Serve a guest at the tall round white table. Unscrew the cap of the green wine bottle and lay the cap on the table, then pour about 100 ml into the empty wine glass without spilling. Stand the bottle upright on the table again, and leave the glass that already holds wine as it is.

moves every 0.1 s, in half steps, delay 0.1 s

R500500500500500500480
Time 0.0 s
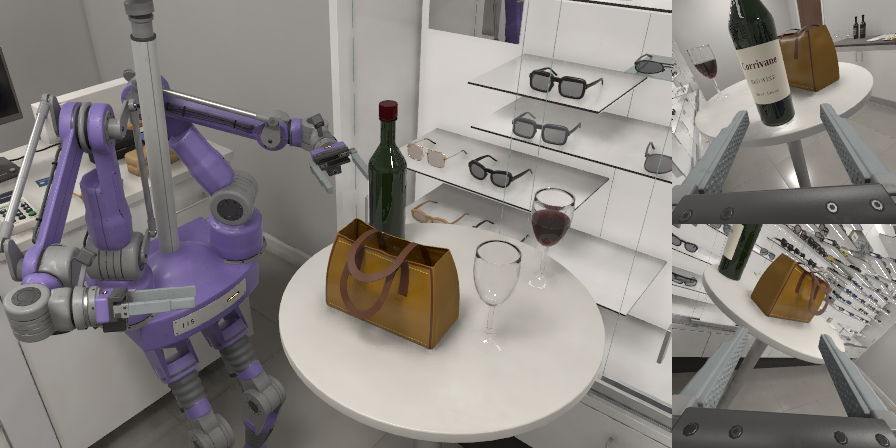C532 R438657452598507521522457412080e375616535 L504657545533507406406513468080e382627610

R504496505503502501500 L503498497501498502500
R508488512504502505500 L509494490501496502500
R520474527510506511500 L516486480500492506500
R533458541517510518500 L527476467499488511500
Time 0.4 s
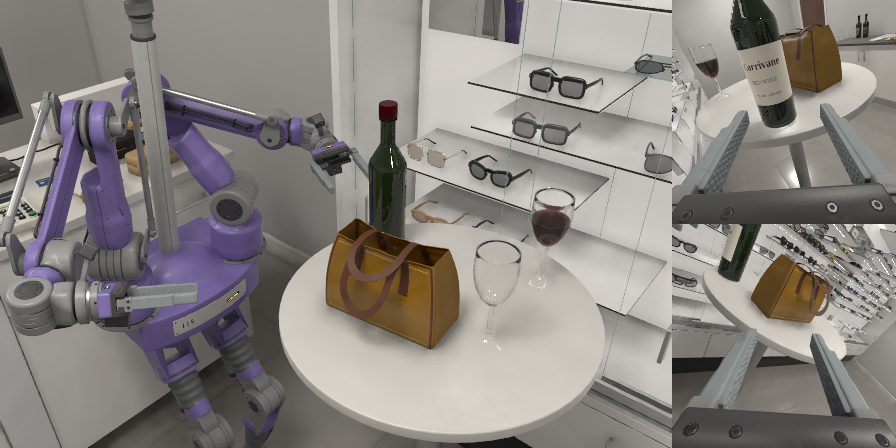C532 R439655453598509520522460411060e375615537 L505656543535508407407512466080e382627611

R542448555520512521500 L531472462498484513500
R547442562521514524500 L531472460499482515500
R548438564524514526500 L522476467500486513500
R546438565524514526500 L514482478500490506500
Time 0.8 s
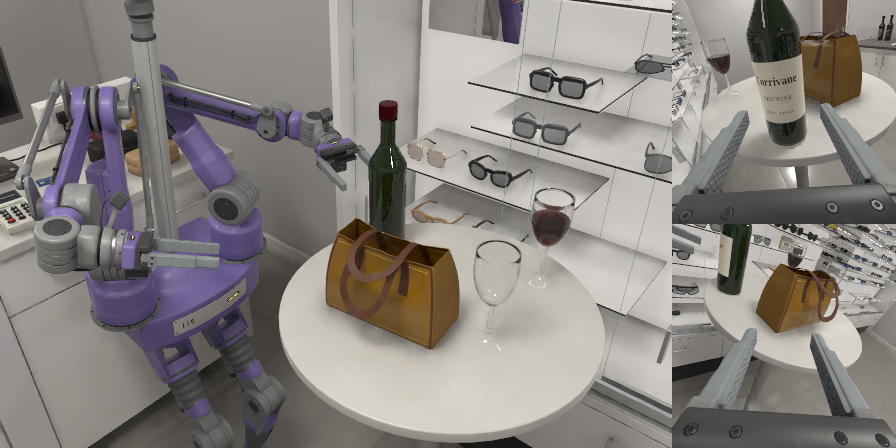C532 R448643465596524513518478404060e373615557 L511650535545511411411502455080e385626620

R545438563523514524500 L507490489499494503500
R548438564523514524500
R548438564523514524500
R546438565524514526500
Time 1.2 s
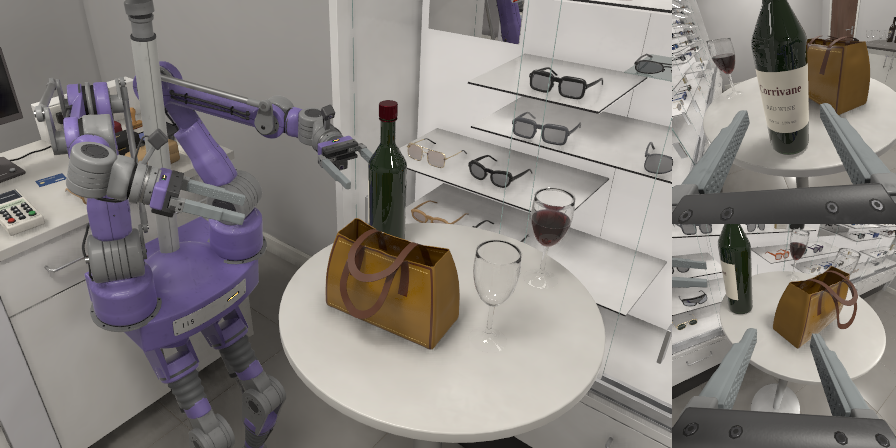C532 R460628481590542508509500400060e362617569 L512648533547512413412500452080e387625624

R546438565526514525500
R548438564525514523500
R548438564523514524500
R548438564523514524500
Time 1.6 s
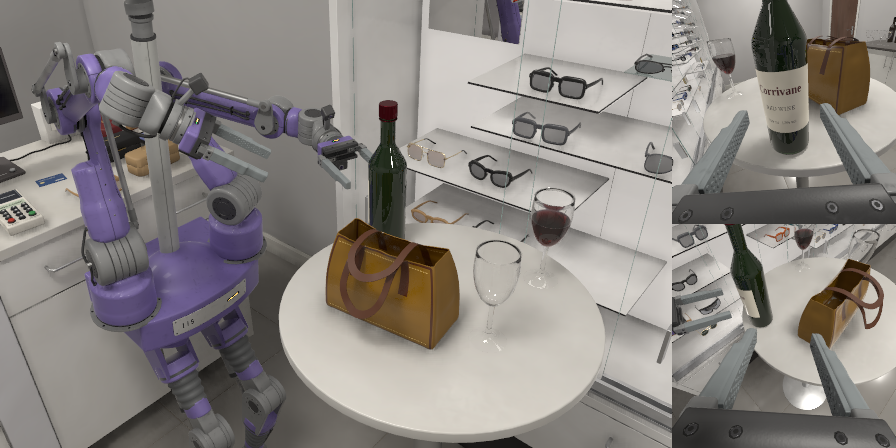C532 R468617493583556508498516401060e358616564 L512648533548512413412500452080e387625624

R545440563523514524500
R541444558522514522500
R533456546519510517500
R523472530512506511500
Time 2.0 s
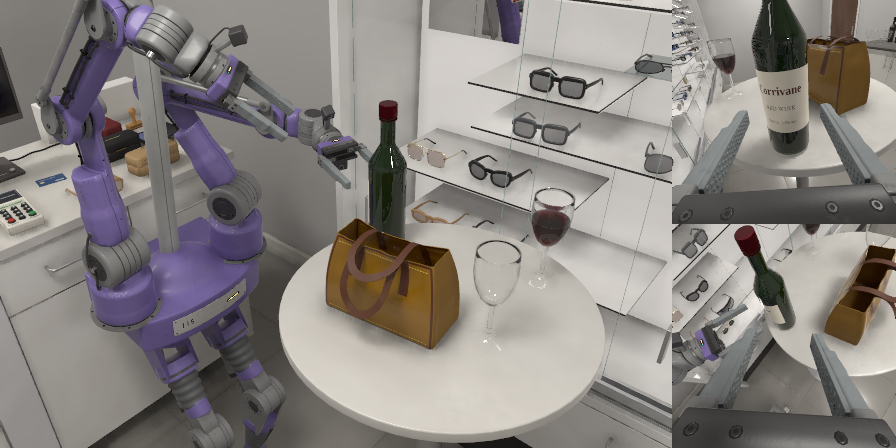C532 R477604506572568509484530406060e364614548 L512648533548512413412500452080e387625624

R512486517508504504500 L499500498
hold
hold
R500500500500500500500
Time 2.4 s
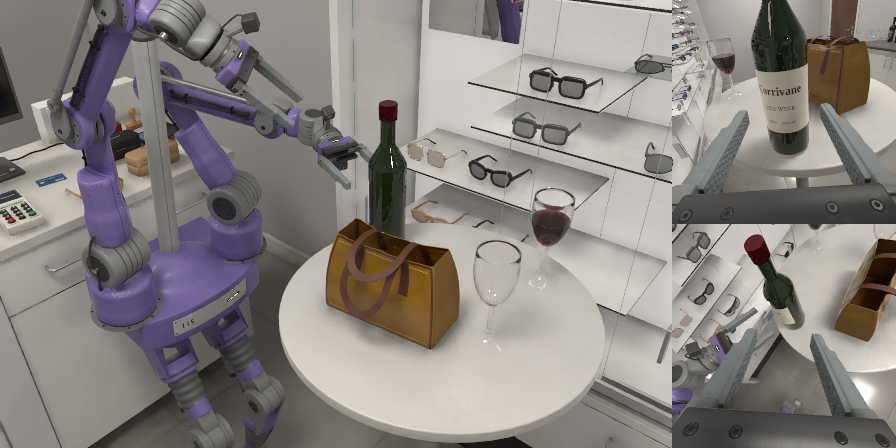C532 R480601509570570511481533408060e371614542 L512648533547512413412500452080e387625624

R500500500
hold
L504502494
L509504482
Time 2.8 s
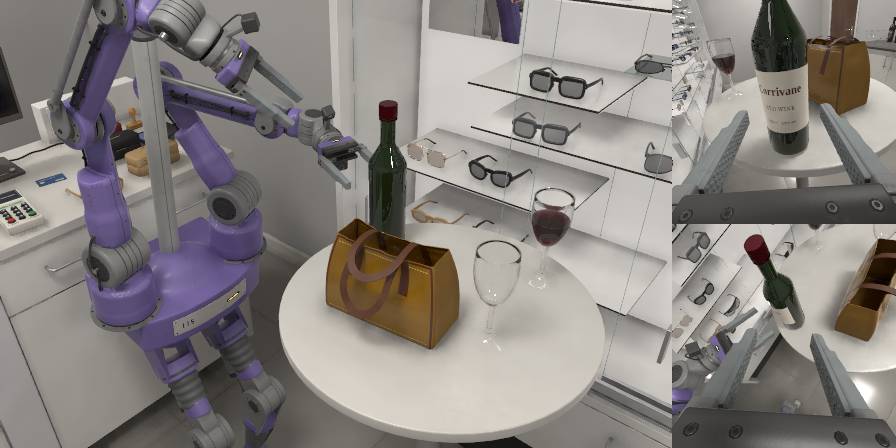C532 R480601509570570511481533408060e371614542 L513648533547512413412500452080e387625624

L519506464
L530508445
L532510440
L528508446
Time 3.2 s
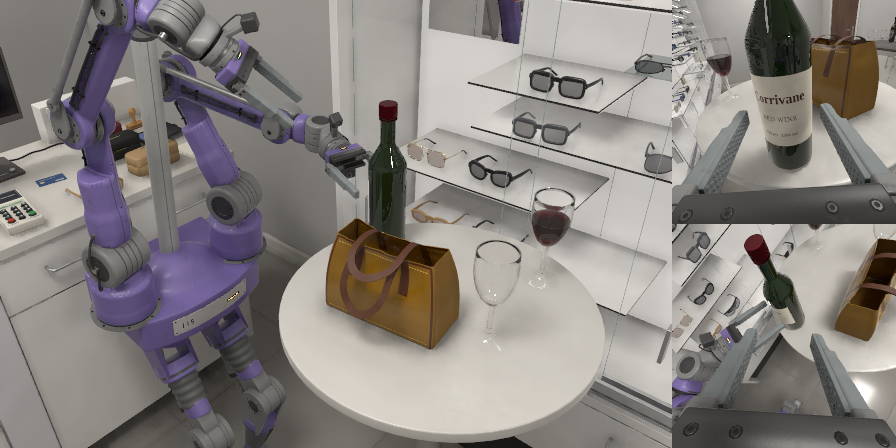C532 R480601509570570511481533408060e370614542 L517650524547512413412500452080e395621625

L523506452
L522506454
L520506461
L519504468
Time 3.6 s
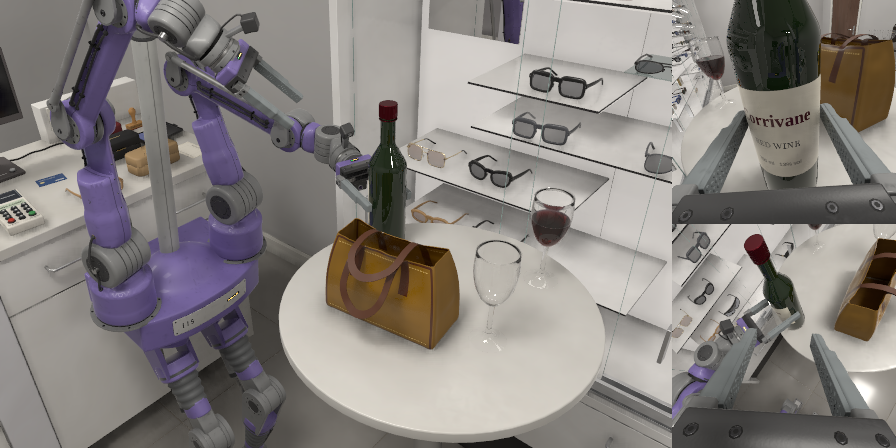C532 R480601509570570511481533408060e370614542 L523651512547512413412500452080e410616621

L512502479
hold
hold
L498500501501500502460
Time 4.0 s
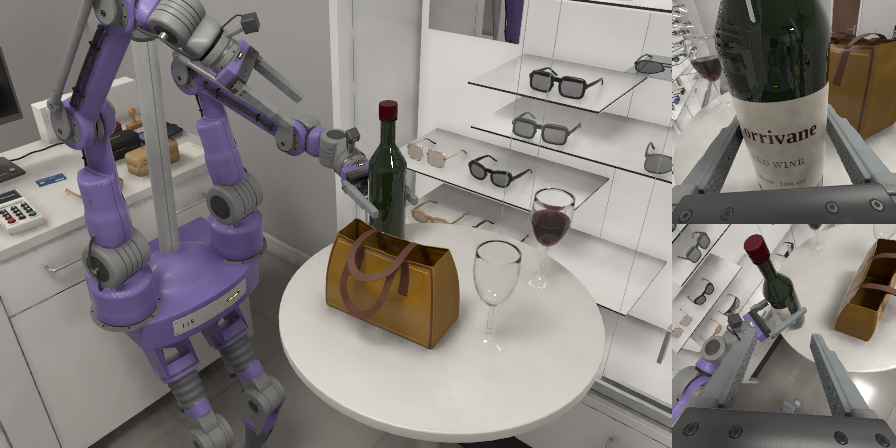C532 R480601509570570511481533408060e371614542 L525652510547512413412500452080e413616620

L500500500501500502460
L500500500500500500460
L500500500500500500460
L500500500500500500490
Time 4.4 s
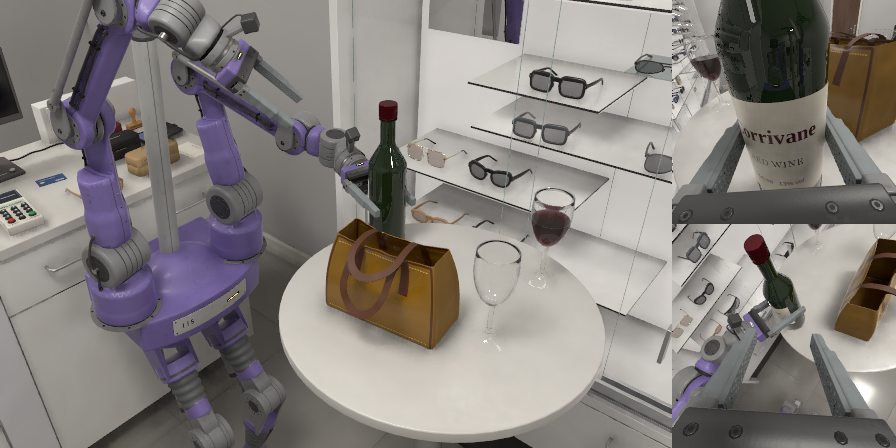C532 R480601509570570511481533408060e371614542 L525652510547513413412500452071e412616620

L500500500500500500490
L500500500500500500490
hold
hold
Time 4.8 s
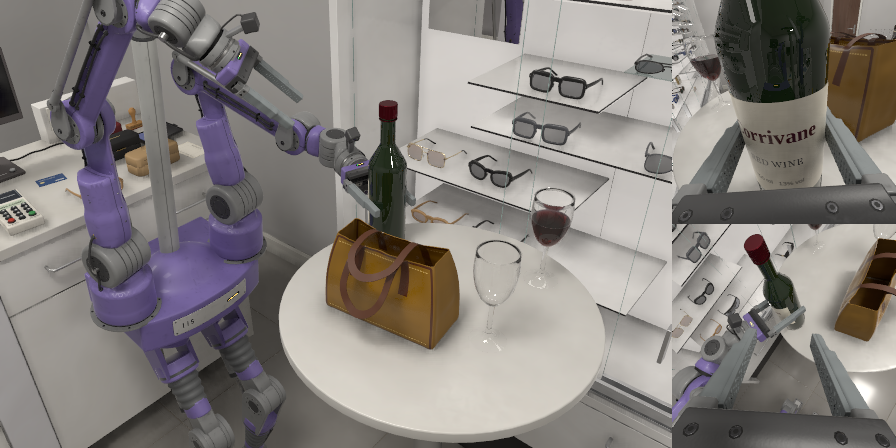C532 R480601509570570511481533408060e371614542 L525652510547512413412500452071e412616620

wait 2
L501488502501500496500
L501476502501498489500
L501464502500496483500
L498460501500494477500
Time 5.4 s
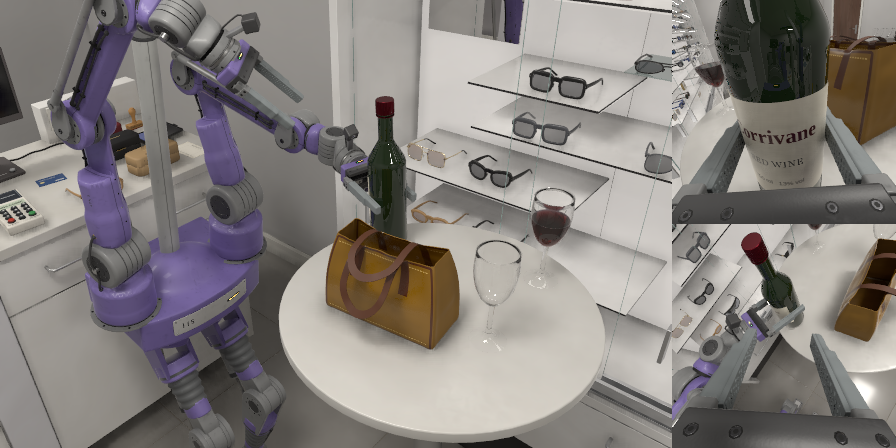C532 R480601509570570511481533408060e371614542 L525648510549509414413507451071e411616621

L498468501499492473500
L500482500500492468500
L500492500501492466500
L500492500501490466500
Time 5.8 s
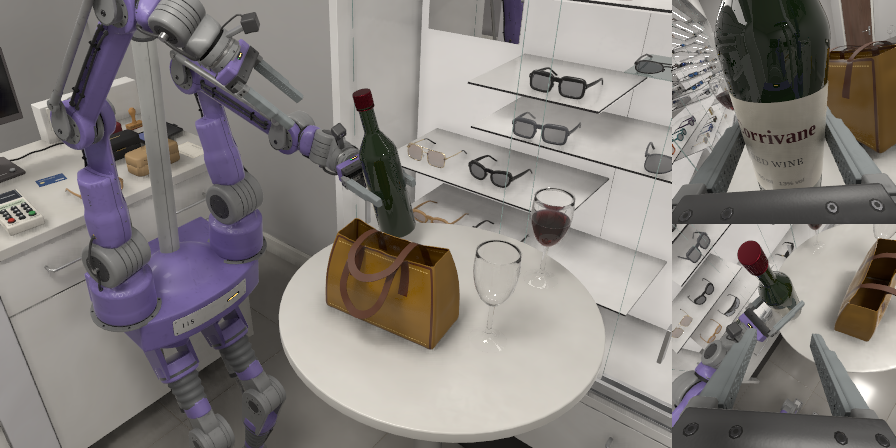C532 R480601509570570511481533408060e371614542 L525643510555497417420527446071e412616623

L501492502501490466500
L498492501501492466500
L498490501501492466500
L498490501501490466500
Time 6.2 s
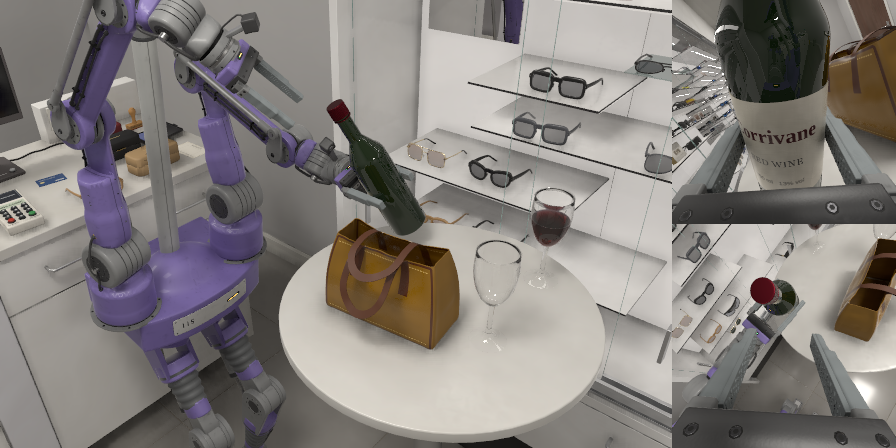C532 R480601509570570511481533408060e371614542 L525642510558483421433546441071e415616622

L498490501502490468500
L498492501502492474500
L498494501502496480500
L498494501500498487500
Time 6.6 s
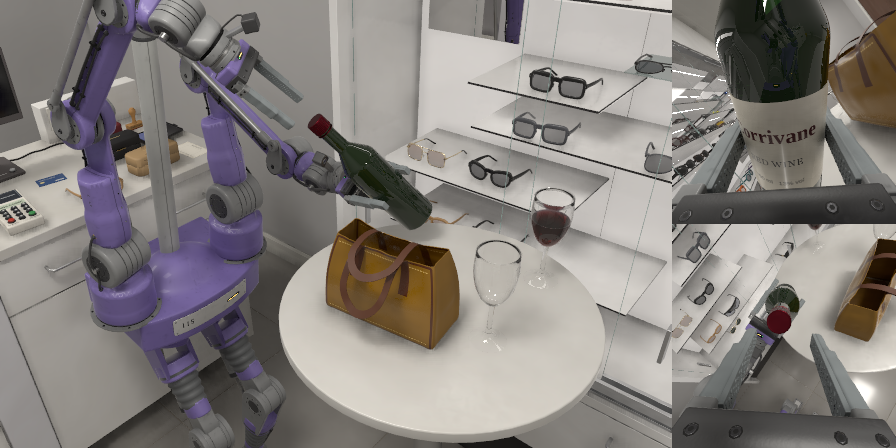C532 R480601509570570511481533408060e371614542 L525641510559473424446558438071e418615620

L500496500
hold
L500498500502500499500
hold
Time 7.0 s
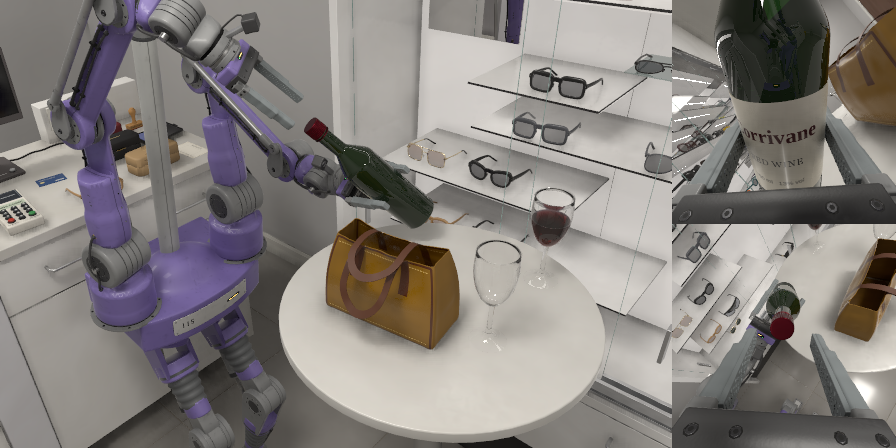C532 R480601509570570511481533408060e371614542 L525641510558471424449560438071e419615619

hold
R505506502
R512514504
R520524508
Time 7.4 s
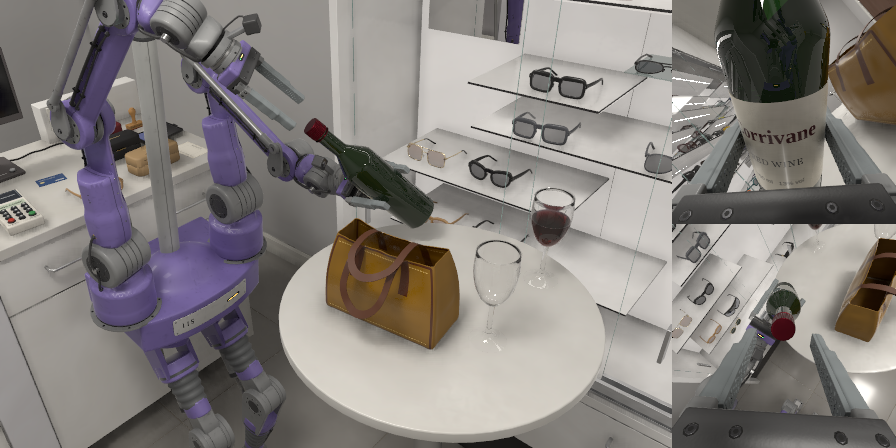C532 R481603510570570511481533408060e370614543 L525641510558471424449560438071e419615619

R527532510
R530534509
R527530505
R522522503
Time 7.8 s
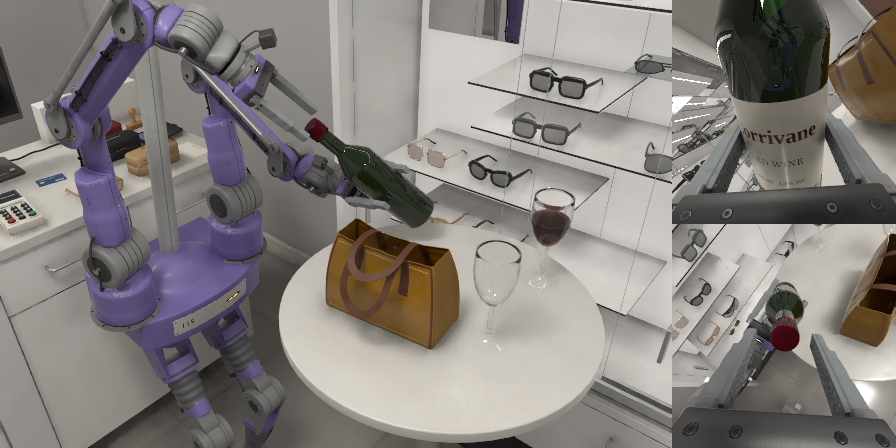C532 R487609511570570511481533408060e368614543 L525641510558471424449560438071e419615619

R515516501
R507508502
hold
hold
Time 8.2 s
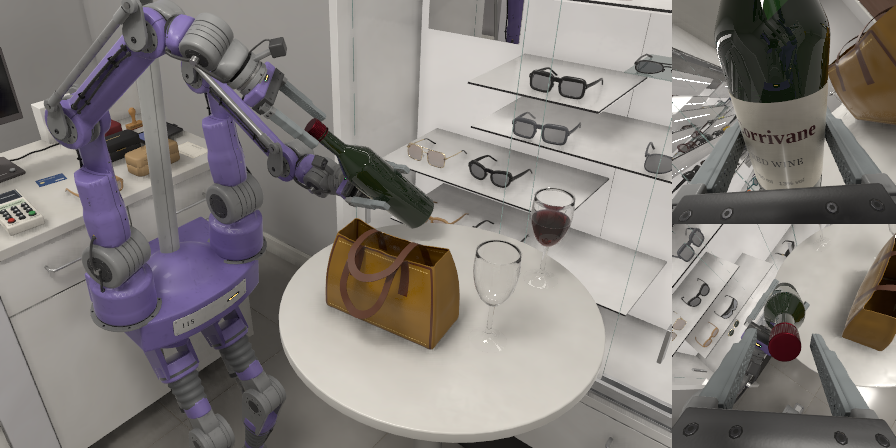C532 R489612512570570511481533408060e368614543 L525641510558471424449560438071e419615619

R498500501500500500460
R500500500500500500460
R500500500500500500460
hold
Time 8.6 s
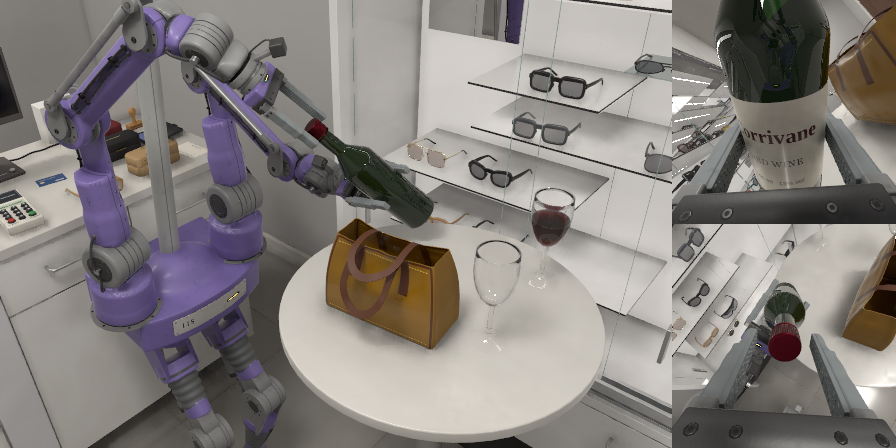C532 R490612512570570511481533408052e368614543 L525641510558471424449560438071e419615619

R498498501499500498460
R498498501499500498467
R498500501496498499500
R500500500480482498500
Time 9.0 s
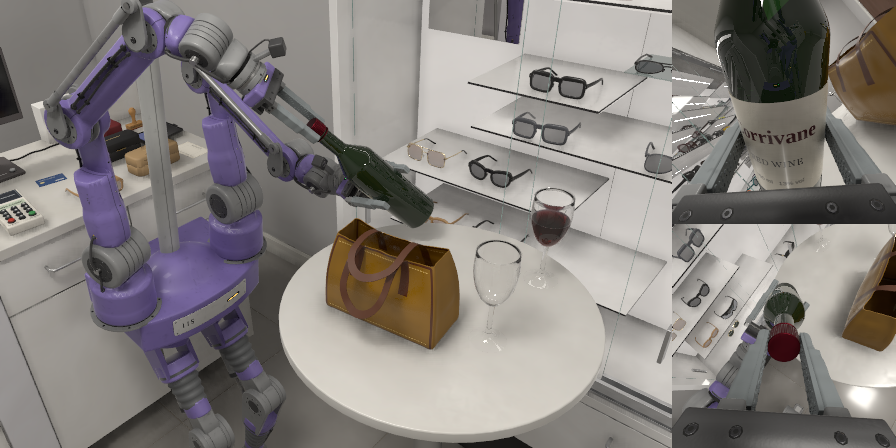C532 R489612512570570510481533408032e367614543 L525641510558471424449560438071e419615619

R500498500462462494500
R497498499442442491500
R497498499427430489500
R498498501422426489500
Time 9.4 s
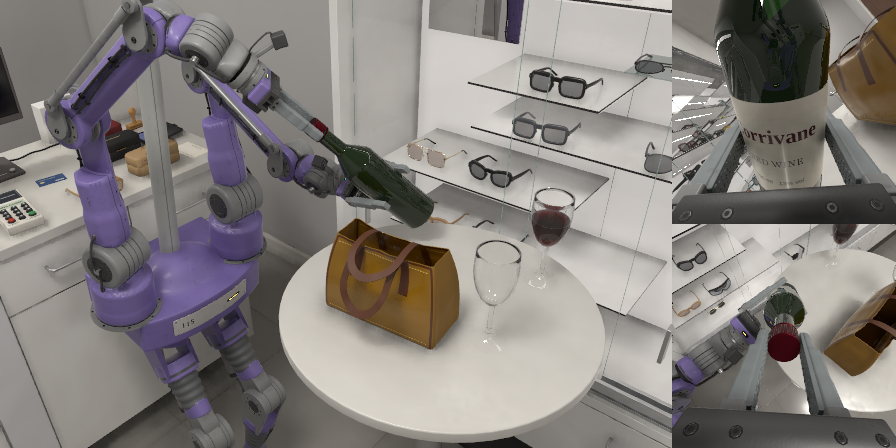C532 R489612512570570511513502401032e368614543 L525641510558471424449560438071e419615619

R498498501422424489500
R500498500424424488500
R499498498424426488500
R497498499424426488500
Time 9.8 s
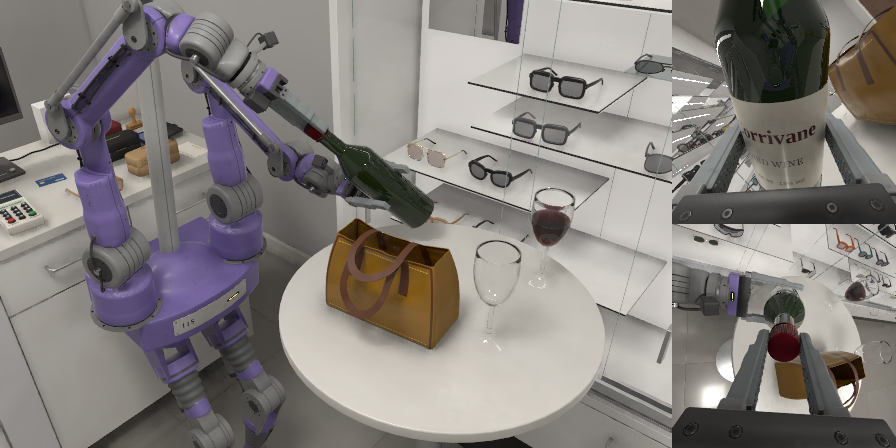C532 R489612512570571511563446445032e368614543 L525641510558472424449560438071e419615619

R498498501423424486500
R498498501423424486500
R500498500424424488500
R500498500424424488500
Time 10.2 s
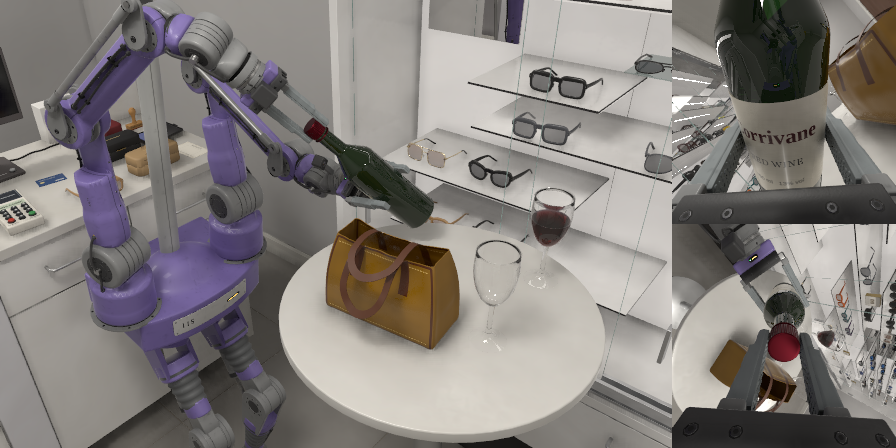C532 R489612512570571510568430522032e368614543 L525641510559472424449560438071e419615619

R500498500423424486500
R498498501423424486500
R498498501424424488500
R500498500424424488500
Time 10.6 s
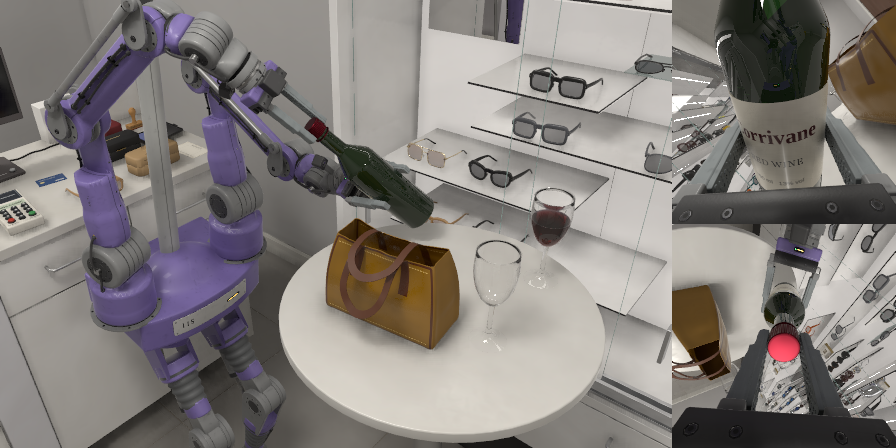C532 R489612512570571510537452580032e368614543 L525641510558472424449560438071e419615619

R500498500424424488500
R498498501424424488500
R499498503424424488500
R499498503424422488500
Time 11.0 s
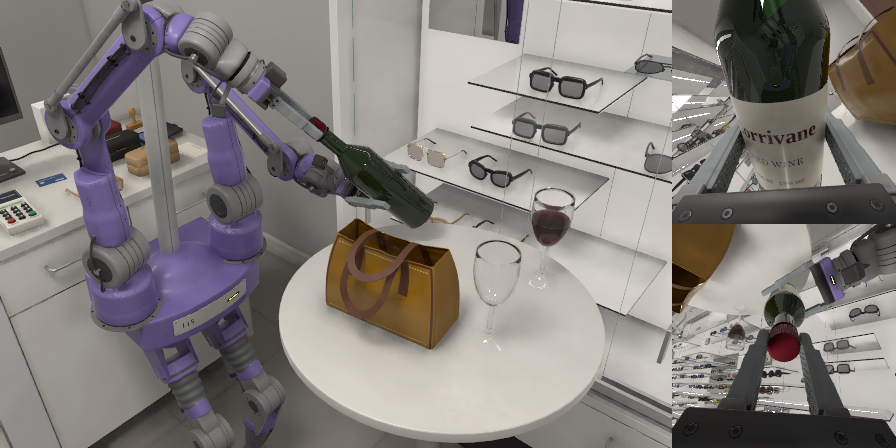C532 R489612512570571509475512596032e367614543 L525641510558472424449559438071e419615619

R498498501424422488500 L498496501501500497500
R498498501424424488500
R496496501425424490500
R496496501425424490500
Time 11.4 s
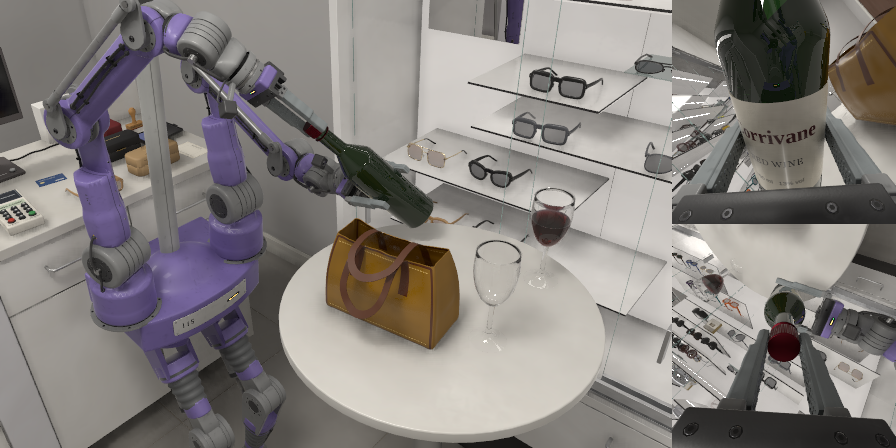C532 R489611512571570510438555556032e367614543 L525641511558472424448560438071e418615619

R496496499427426489500
R496496499435436491500
R498498501449450494500
R498498501472472497500
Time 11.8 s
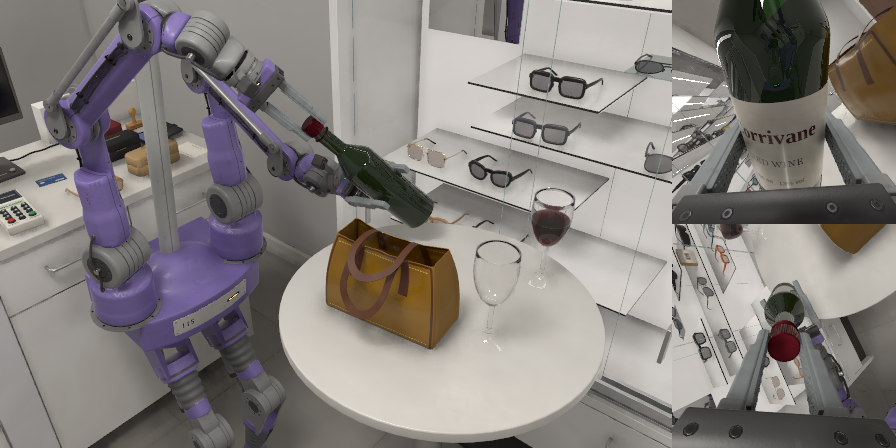C532 R488611511571570510431571489032e367614543 L525641511558472424449560439071e418615619

hold
hold
L499498498499498498500
hold
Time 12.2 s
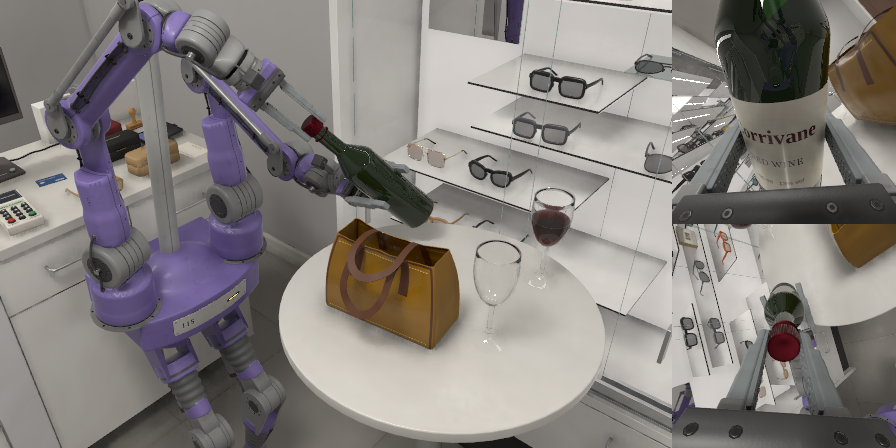C532 R488611511570570510433570478032e368614543 L525641510558471424449560438071e419615619

hold
R490490501
R478480499
R465472495501502502500
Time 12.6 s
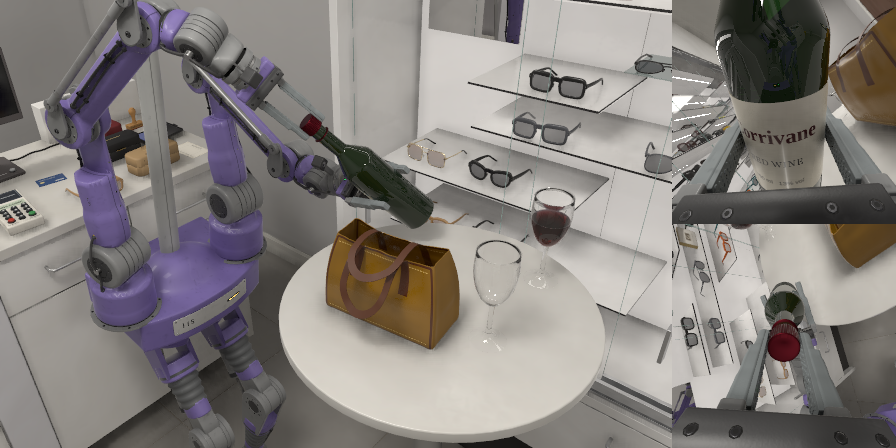C532 R486609511570571510432570478032e368614543 L525641510558471424449559438071e419615619

R457470492502506506500 L500496500
R465488491504512511500 L503492497501502504500
R478510491505518515500 L505486490499504509500
R485522493506520517500 L511478482497508516500
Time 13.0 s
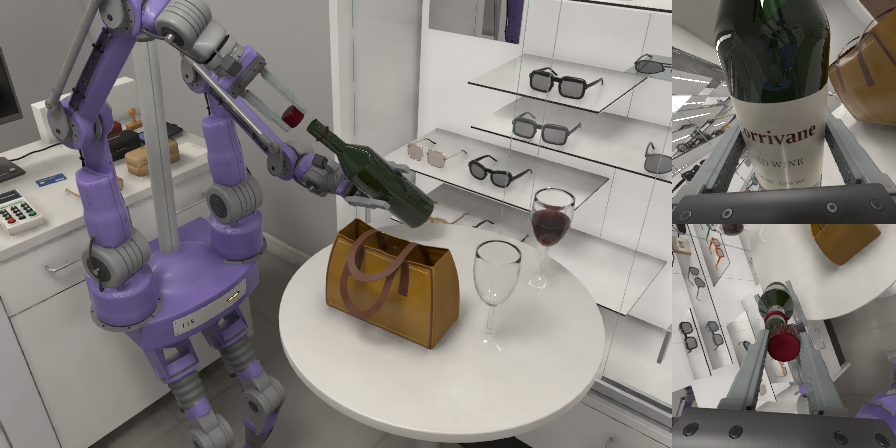C532 R479606509566575506426566486032e369614543 L526640509558473424447558439071e418615619

R489526491507522519500 L514470472496512525500
R493532492507522519500 L516464467497514528500
R500538494507520519500 L517460464496514531500
R509548495507520519500 L517458464496514531500
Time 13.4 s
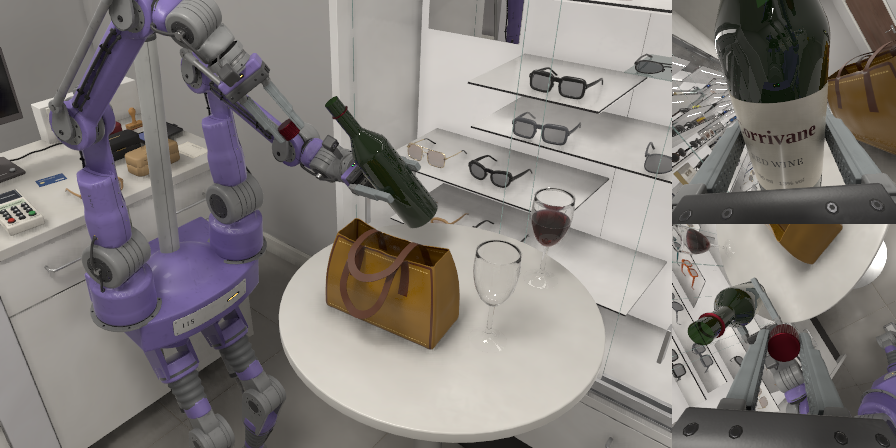C532 R478613508555583501417555501032e371614542 L529633503555483419430544443071e419615618

R520558495507524521500 L517458464497514533500
R528570497506526523500 L517458464495514534500
R533578497507526525500 L517458464495514534500
R535580496508526525500 L517460462494514532500
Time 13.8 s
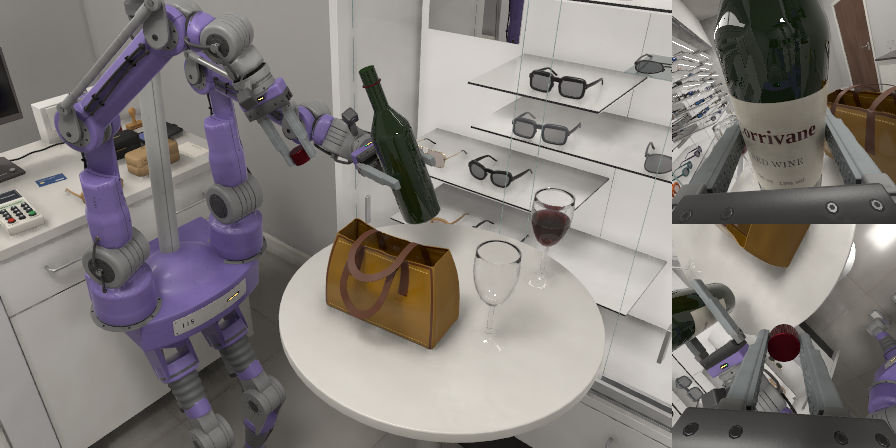C532 R483628507540591496411540519032e375615540 L533624495550493413416522450071e423614615

R535580496508528525500 L517458462494516532500
R535580496508528525500 L517458464497516533500
R535578496508528525500 L515458465497514533500
R534578499508526523500 L515456465495514534500
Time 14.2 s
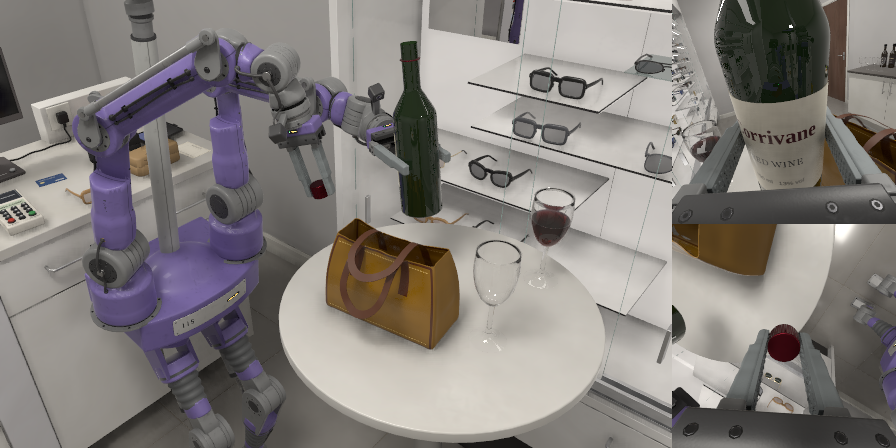C532 R490643506524597495411524538032e383616538 L536617487541501409409502459071e428614610

R534578499508526523500 L515456463495514534500
R534578499508528525500 L515456465494514532500
R531576498508526523500 L515458465494514532500
R523572498506518517500 L514460468496514531500
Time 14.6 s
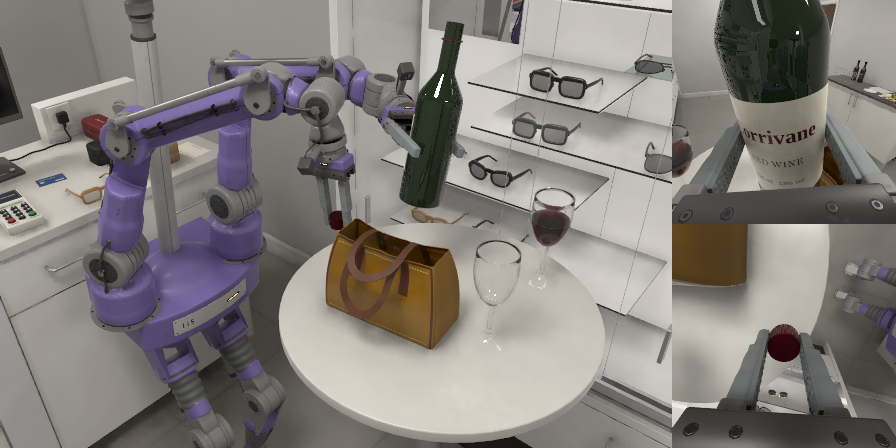C532 R498660506506600498418506556032e396620534 L540608479530506405408477469071e438616602

R513566500505510509500 L511462471497512527500
R503550501 L506470481496508518500
R498534501 L502482489498504511500
R498522501 L499490496498502505500
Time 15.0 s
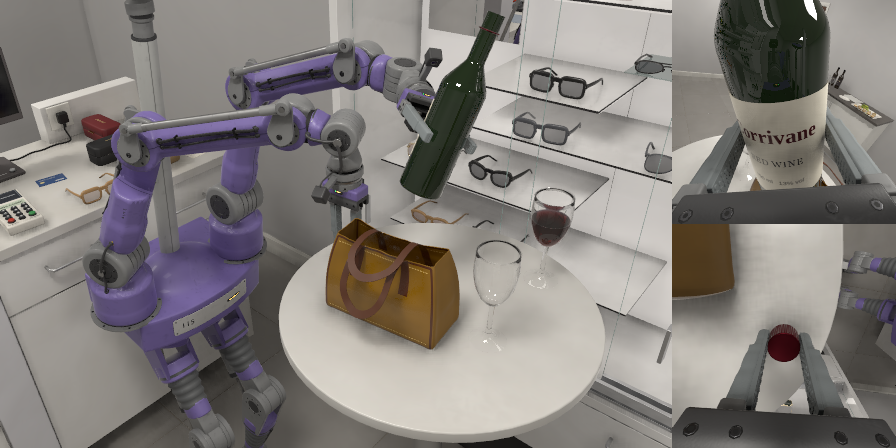C532 R500674505500600500421500562032e401623533 L542602474521509403411460477071e450619594

R501516502
R500508500
R498502501
hold
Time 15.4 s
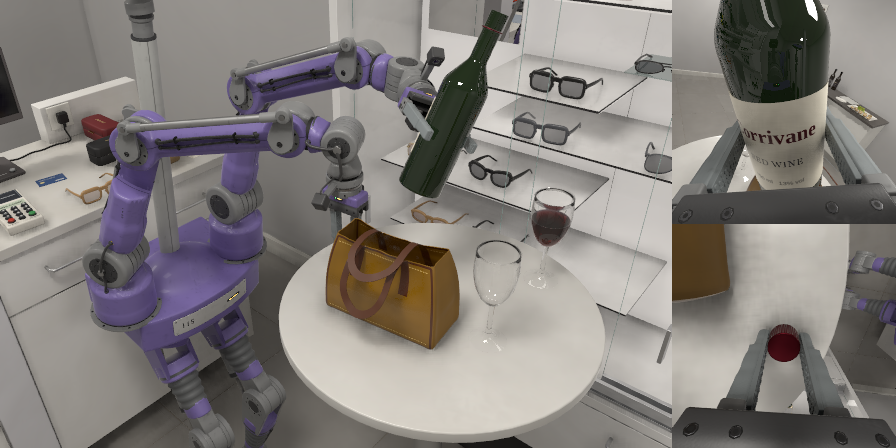C532 R500676505500600500421500562032e401622533 L542601474520508402412459478071e450619594

hold
R500500500
hold
hold
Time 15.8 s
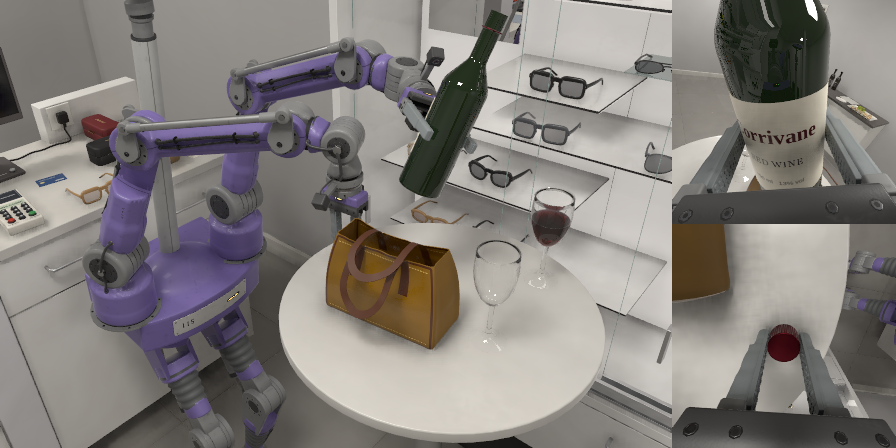C532 R500676505500600500421500562032e401622533 L542601474520508402411459478071e450619594

hold
R498500501500500500520
hold
hold
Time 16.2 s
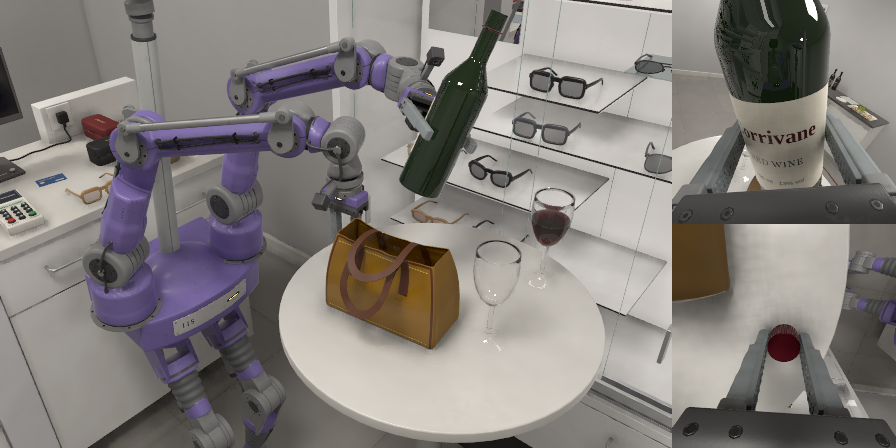C532 R500676505500600500421500562045e401622533 L542601474520508402412459478071e450619594

hold
R500494500
R498484501
R494468500500500500514
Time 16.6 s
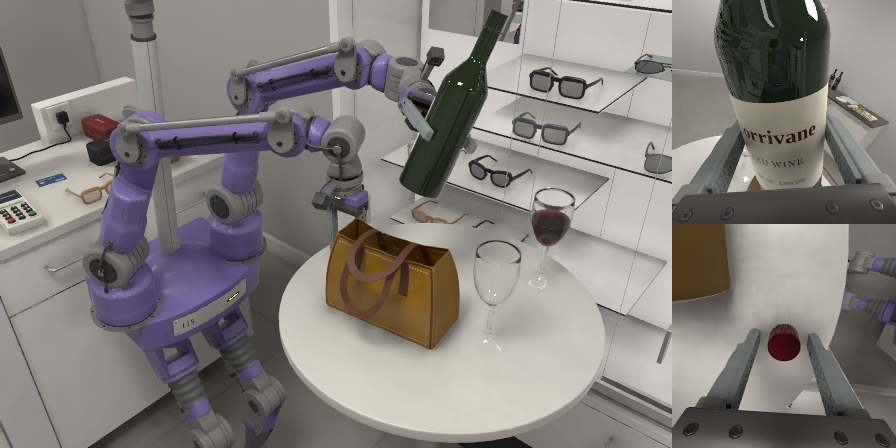C532 R500674505500600500421500562052e401623533 L542601474520508402412459478071e450619594

R486448496499500498500
R468438488500500494500
R438450475501502485500
R418464465502502480500
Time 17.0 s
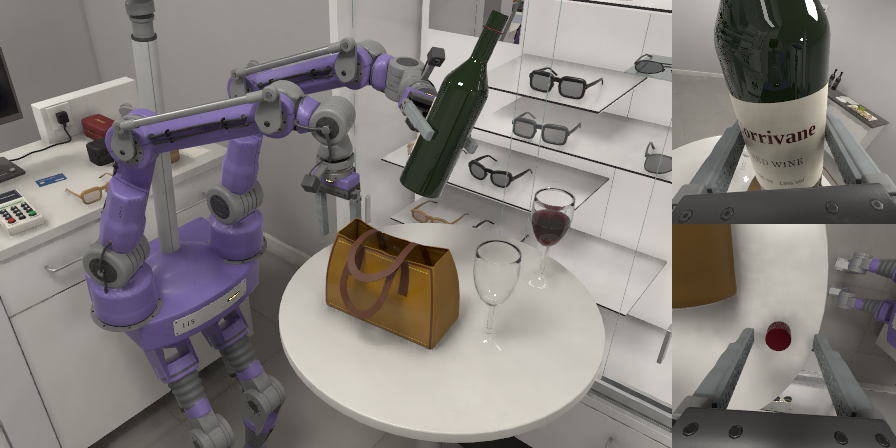C532 R495664503503600501422502562066e399622533 L543601474520508402412459478071e450619594

R410470459501502478500
R419470450500502477500
R440476430501502472500
R466482412502502470514 L499498496501500502500
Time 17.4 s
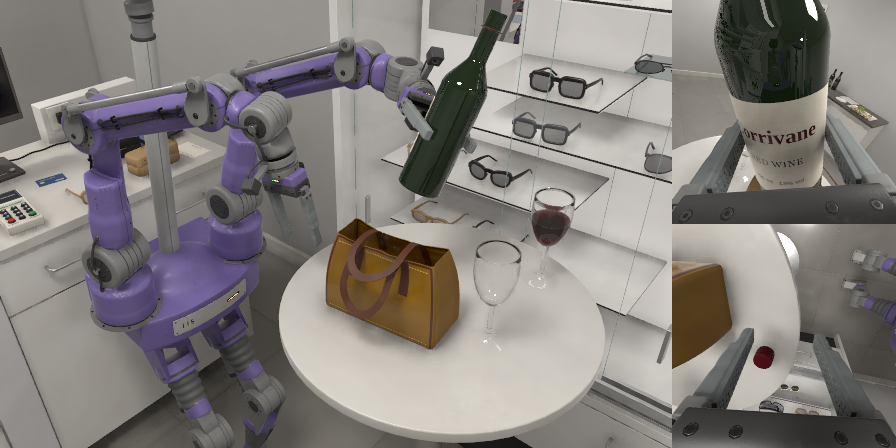C532 R477657491524597502425517563066e375615540 L542601474520508402411459478071e450619594

R496490402502502470500 L491498486500502506500
R520496398502502470500 L479500471498502513500
R534500397503502472500 L467502452496504520500
R539502398501502472500 L452504434495506527500
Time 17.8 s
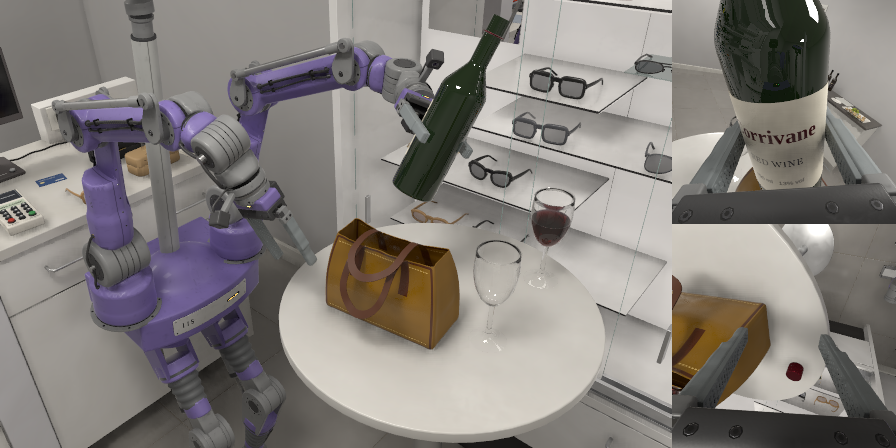C532 R478656472543590504430530565080e376615539 L539602469519509402414453479071e450620593

R539504400501504472500 L443504422494506532500
R539502400500504470500 L438506418493506534500
R537500400500502470500 L438506418493508536500
R537500400503502472500 L438508420493508536500
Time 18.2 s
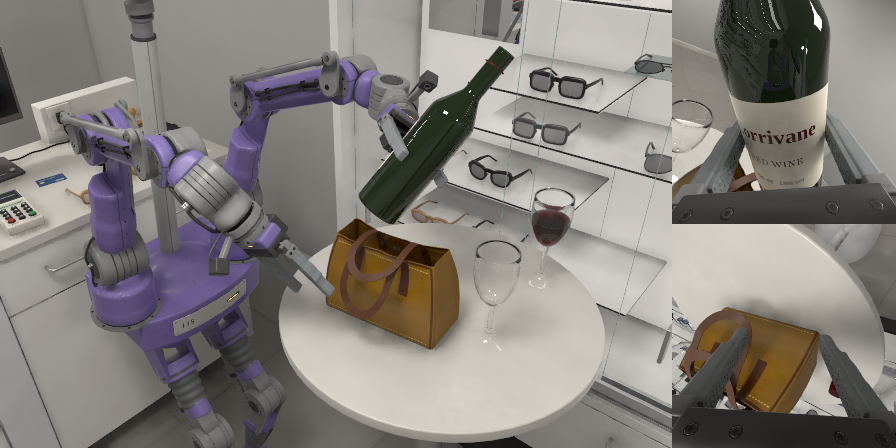C532 R488656447563578504440545567080e386619526 L526603450511507401430430487071e452623585

R539500400503502472500 L438508418495508534500
R539500400502504470500 L438510420495506534500
R537500400500504470500 L440512425493506536500
R536498403501502472500 L448516442493506536500
